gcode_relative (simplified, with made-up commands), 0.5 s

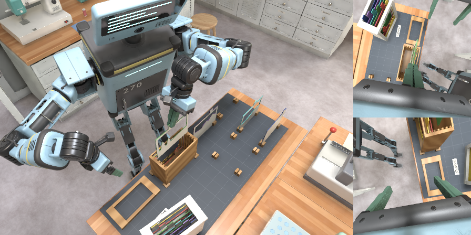R 398 -299 195, -9 32 -94, 97 26 -1, 110. L 442 -57 305, 9 -34 -94, -97 -23 -1, 1. Base. Camera 897 -333 1004, -52 34 -78, 55 83 0

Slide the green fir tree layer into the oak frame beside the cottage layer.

T2 G91 G1 X-0.1 Y0.2 Z-6.6 A-0.2 B-0.4 C0.5 S0.4
